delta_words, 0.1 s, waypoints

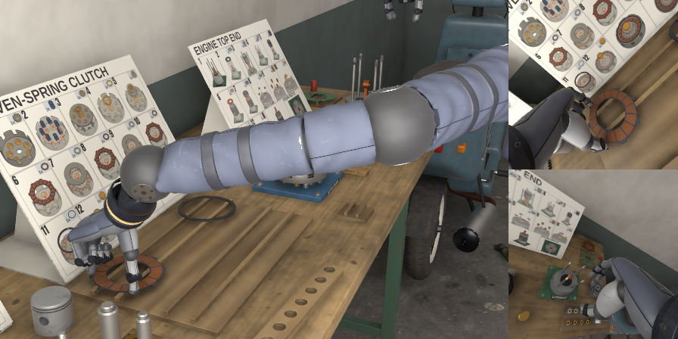R 374 239 1626, 0 100 0, -70 0 71, 54, tips 15 12 125, 24 81 126, 6 82 125, -10 40 66, -22 39 59. L -213 502 823, -1 100 0, 82 1 -58, 52, tips 14 -1 125, 14 -93 127, 6 -43 66, -10 -40 59, -21 -40 53. Base. Camera 532, 0 37 93, 100 0 0

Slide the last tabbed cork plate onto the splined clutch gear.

R right 0 open 1t499499500i501500500m500500500r500500499l500500500 L right 2 up 17 away 2 tipaway 0 close 26t502484501i502517501m500500498r500499498l500500500 B500500500
